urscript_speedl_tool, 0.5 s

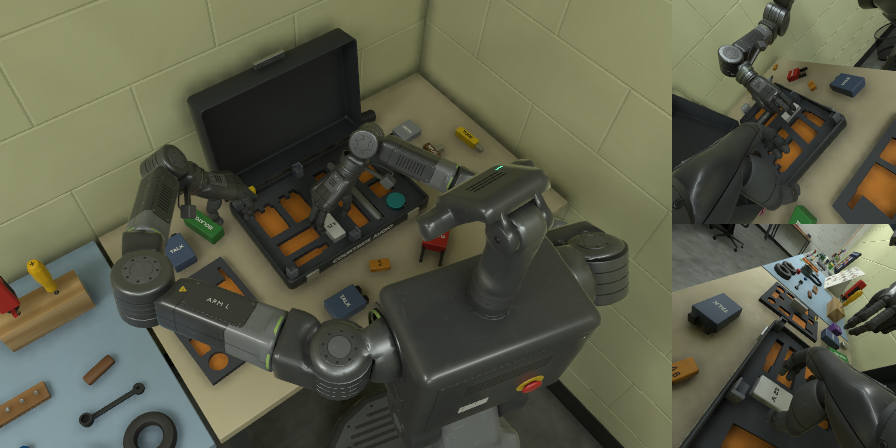R -7 1203 845, 0 100 0, -81 1 -59, 51, tips 15 14 124, 24 80 125, 6 80 125, -10 40 66, -21 39 59. L -227 1117 794, 0 100 0, -94 0 -35, 44, tips 15 -17 125, 24 -76 125, 6 -76 125, -10 -40 66, -22 -40 59. Base. Camera 1268, 0 82 57, 100 0 0

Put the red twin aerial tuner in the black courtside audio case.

speedl(in_tool([0.143, -0.168, -0.062, -0.01, 0.00, -0.59]), a=5) # right
rq_move(38) # right
set_thumb([0.000, -0.019, 0.000]) # right
set_index([0.000, 0.020, 0.000]) # right
set_middle([0.000, 0.018, 0.000]) # right
set_ring([0.000, 0.000, 0.000]) # right
set_little([0.000, 0.000, 0.000]) # right
speedl(in_tool([0.000, 0.000, 0.000, 0.00, 0.00, 0.00]), a=5) # left
rq_move(139) # left
set_thumb([0.000, 0.000, 0.000]) # left
set_index([0.000, 0.000, 0.000]) # left
set_middle([0.000, 0.000, 0.000]) # left
set_ring([0.000, 0.000, 0.000]) # left
set_little([0.000, 0.000, 0.000]) # left
set_base([0.000, 0.000, 0.000])
